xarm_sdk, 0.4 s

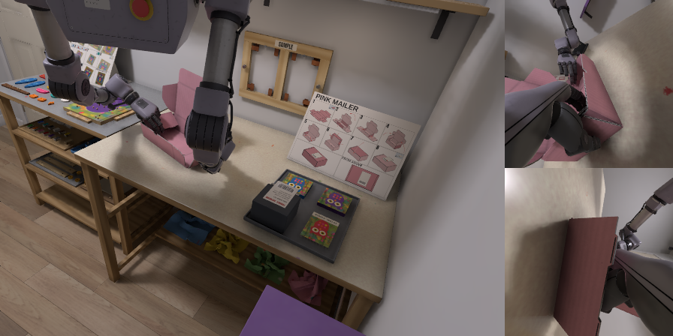R 280 -144 40, 84 -13 -52, 18 98 3, 0, tips 11 39 123, 21 51 126, 5 54 125, -12 43 56, -28 40 51. L 391 89 32, 22 -35 -91, 59 79 -16, 49, tips 11 -17 125, 24 -82 127, 5 -80 130, -12 -45 57, -28 -40 51. Base. Camera -766 -271 676, 82 -6 -56, 1 -99 12
right.set_servo_cartesian([280.1, -143.7, 39.8, 176.3, 58.4, 166.7])
right.set_gripper_position(0)
right.move_thumb(11.3, 39.0, 123.4)
right.move_index(20.7, 51.0, 125.7)
right.move_middle(5.0, 54.1, 125.5)
right.move_ring(-11.7, 42.5, 55.8)
right.move_little(-27.8, 40.3, 50.6)
left.set_servo_cartesian([390.8, 89.5, 32.3, -170.1, 22.2, 146.8])
left.set_gripper_position(432)
left.move_thumb(11.4, -17.3, 124.7)
left.move_index(23.6, -81.9, 127.4)
left.move_middle(5.0, -80.3, 129.7)
left.move_ring(-11.9, -44.6, 56.9)
left.move_little(-27.8, -40.4, 51.1)
base.move(0.0, 0.0, 0.0)

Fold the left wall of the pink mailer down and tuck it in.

right.set_servo_cartesian([278.3, -146.9, 36.1, 177.2, 58.1, 166.4])
right.move_thumb(20.3, 72.0, 106.3)
right.move_index(18.7, 31.2, 116.5)
right.move_middle(5.0, 32.2, 111.5)
right.move_ring(-11.6, 42.6, 55.7)
right.move_little(-27.6, 40.4, 50.5)
left.set_servo_cartesian([389.9, 89.9, 22.2, -169.0, 21.8, 147.7])
left.set_gripper_position(279)
left.move_thumb(20.7, -61.7, 109.6)
left.move_index(22.6, -69.6, 126.6)
left.move_middle(5.0, -67.4, 126.7)
left.move_ring(-11.8, -42.8, 56.3)
left.move_little(-27.6, -40.5, 51.0)
base.move(-0.1, 0.1, 0.0)
